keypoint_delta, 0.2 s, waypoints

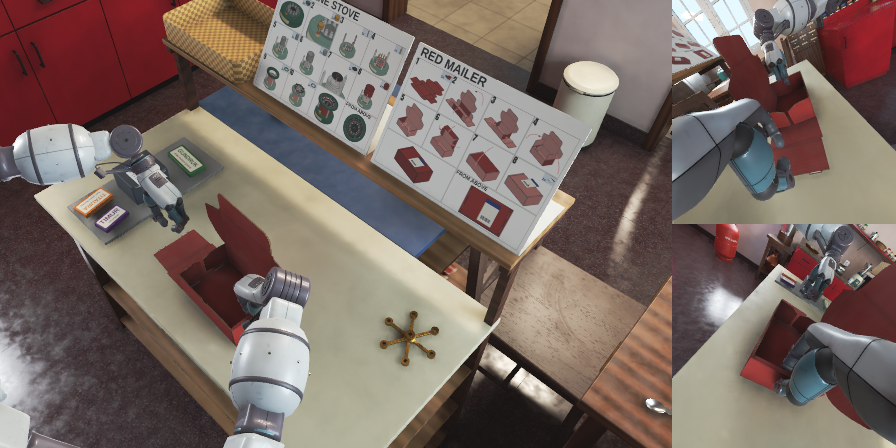R -194 1245 771, 0 100 0, -63 0 78, 0, tips 24 46 152, 28 70 154, 9 56 79. L -444 1235 1040, 5 98 -19, -83 15 53, 8, tips 24 -38 133, 26 -79 135, 8 -54 93. Base. Camera 1302, 0 76 65, 100 0 0

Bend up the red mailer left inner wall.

R500501500500501499500501499t505523491i501478490m500500500 L496505495505503519509502509t500500500i500500500m500500499 B500500500
